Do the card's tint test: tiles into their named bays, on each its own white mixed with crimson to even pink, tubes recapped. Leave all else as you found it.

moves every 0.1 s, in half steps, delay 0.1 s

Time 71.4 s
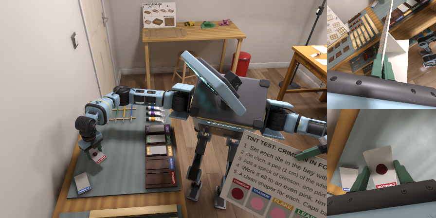C538 R408725435500600500557500582058e439680506 L613651371423563507547550573003e703666403

R562498479500420500500e501494498
R563498482500420500500e501494496
R561498481501422498500e501494492
R561500481501422498500e501496492
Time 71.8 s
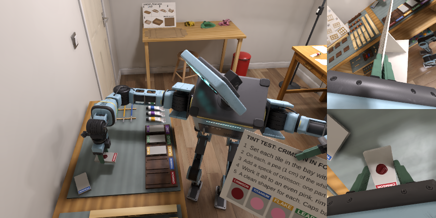C538 R422725431499600500501500600058e439679506 L613651371423563507547550573003e704665403

R562498479498422499500e502494490
R562496479500422500500e501492486
R562496479500422500500
R559498480501422498500
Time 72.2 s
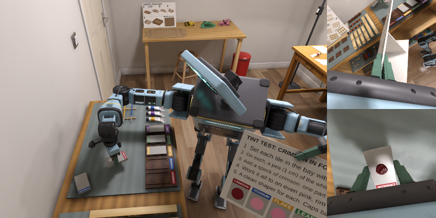C538 R436725427500600500444500583058e438678503 L613651371423563507547550573003e703666403

R561498481501422498500
R562498479500422500500
R562498479500422500500
R562498479500422500500e501488470
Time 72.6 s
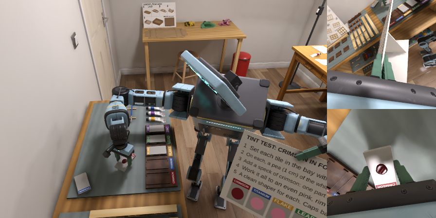C538 R451725421500600500405500531058e438676497 L613651371423563507547550573003e703666403

R561500481501422498500e502486468
R561498481501422498500e503484465
R561498481500422500500e504486463
R560498479500422500500e505486461
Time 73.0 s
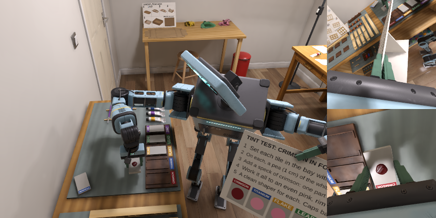C538 R462725418500600500402500479058e439674491 L613651371423563507547550573003e703666403

R559498480500422500500
R561496481500420500500
R564498480501420498500
R562498479501422498500
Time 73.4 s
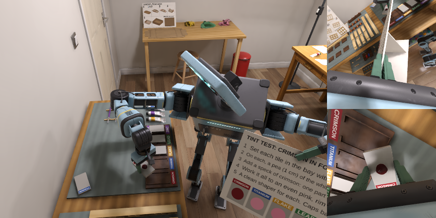C538 R476724413499600500431500428058e440671482 L613651371423563507547550573003e703666403

R561498481500422500500e515486450
R559500480498424499500e516484453
R550506483500436500500
R537514487500452500500
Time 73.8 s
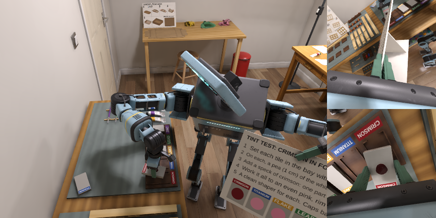C538 R490725408500600500489500401058e444669468 L613651371423563507547550573003e703666403

R519520495500474500500
R507518498500490500500
R502510501
hold
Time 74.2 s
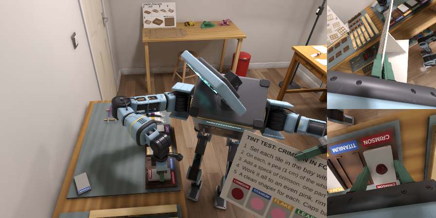C538 R494728407500600500507500400058e444670466 L613651371423563507547550573003e703666403

hold
R492504499492500503500
R486508497487500506500
R488510497486500507500
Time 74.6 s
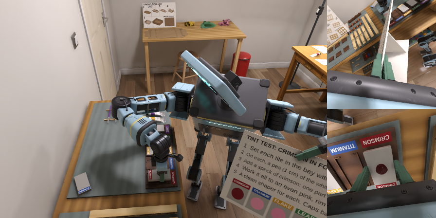C538 R493730407498600497507497400058e444671467 L613651371423563507547550573003e703666403

R492510499489500506500
R496512500
R498510499
R500506500
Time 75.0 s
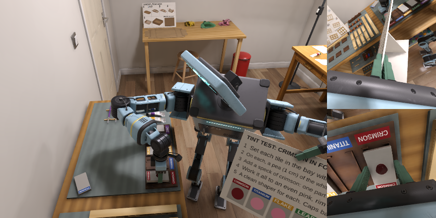C538 R492732406495599491507491401058e443672469 L613651371423563507547550573003e703666403

R501502503
R504498506498500499500
R504498506
R503502503505500498500
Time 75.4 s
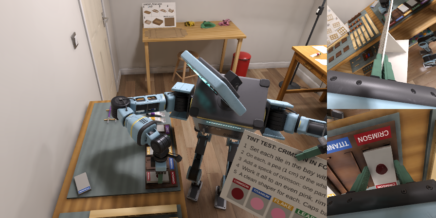C538 R492733407495599490507490401058e443673469 L613651371423563507547550573003e703666403

R502504501510500495500
R500508500513500494500
R498508499513500494500
R498504499508500497500
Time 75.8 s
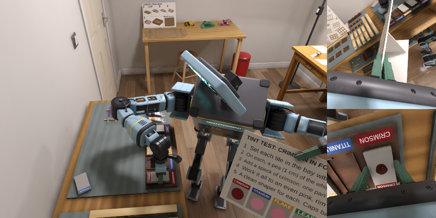C538 R492734407499600498506498400058e444673467 L613651371423563507547550573003e703666403

hold
R500500500
hold
R500502500500500500510
hold
